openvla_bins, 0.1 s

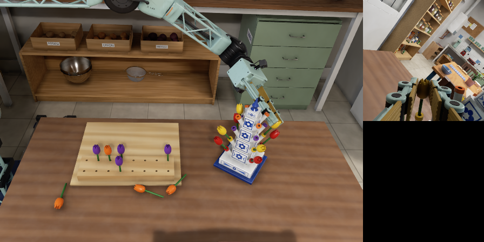R 313 -7 1062, 34 79 -51, -70 -15 -70, 23. Base. Camera 870, 5 -75 -66

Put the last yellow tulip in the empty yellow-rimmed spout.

128 128 128 128 128 128 49 128 128 128
